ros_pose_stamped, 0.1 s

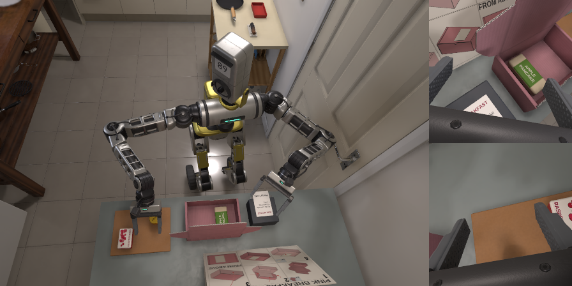R 489 -446 980, 70 -12 -71, -18 -98 0, 80. L 510 22 1071, 47 -65 -60, -81 -58 0, 110. Base. Camera 724 -302 2018, -47 18 -86, 24 97 6
right_pose: {position: {x: 0.4893, y: -0.4465, z: 0.9804}, orientation: {x: 0.920, y: -0.084, z: 0.382, w: 0.032}}
right_gripper: {position: 0.0797}
left_pose: {position: {x: 0.5100, y: 0.0218, z: 1.0707}, orientation: {x: 0.797, y: -0.408, z: 0.396, w: 0.202}}
left_gripper: {position: 0.1100}
base: {forward: 0.0000, left: 0.0000, turn_left: 0.000}

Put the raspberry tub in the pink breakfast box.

right_pose: {position: {x: 0.4807, y: -0.5013, z: 0.9624}, orientation: {x: 0.920, y: -0.085, z: 0.382, w: 0.033}}
left_pose: {position: {x: 0.5104, y: 0.0219, z: 1.0704}, orientation: {x: 0.798, y: -0.408, z: 0.396, w: 0.202}}
